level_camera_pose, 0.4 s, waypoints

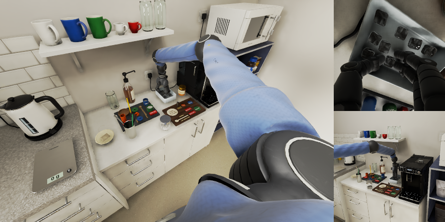R -39 717 961, 0 100 -1, 85 -1 -52, 18, tips 0 -21 175, 15 20 177, -15 20 177. Base. Head -34 44. Camera 743, 0 69 72, 100 0 0
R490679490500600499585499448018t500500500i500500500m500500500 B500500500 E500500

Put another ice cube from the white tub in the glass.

R490678490500600500585499447001t500505499i500496499m500494499
